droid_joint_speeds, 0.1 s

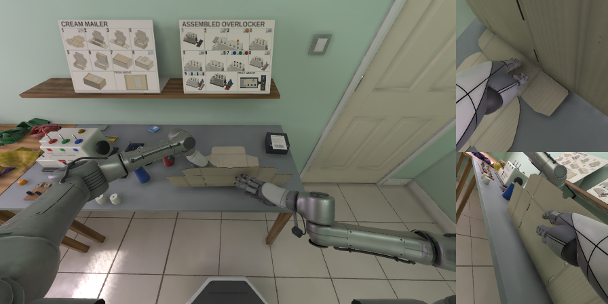R joints 21 63 -70 133 -4 -28 51, 432 -111 856, 22 29 -93, 55 75 36, 39, tips 30 105 101, 29 155 105, 4 166 110, -18 157 105. L joints 51 38 -61 85 84 -70 -58, 625 154 772, 6 21 -97, 26 94 22, 42, tips 30 -105 101, 29 -156 103, 3 -170 104, -19 -156 105. Torso joints 748. Base. Head 0 46. Camera 134 -1 1448, 69 0 -72, 0 -100 0

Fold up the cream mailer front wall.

[0.83, 0.04, -0.34, -0.16, 0.65, -0.17, 0.08, 0.62, 0.000, 0.000, 0.000, 0.000, 0.000, 0.000, 0.000, 0.000, 0.000, 0.000, 0.000, 0.000, 0.00, 0.01, 0.01, 0.03, 0.00, -0.01, 0.02, 0.75, 0.000, 0.000, 0.000, -0.001, 0.000, -0.013, 0.005, 0.011, 0.010, 0.000, 0.000, 0.000, -0.008, 0.000, 0.000, 0.00, 0.00, 0.00]
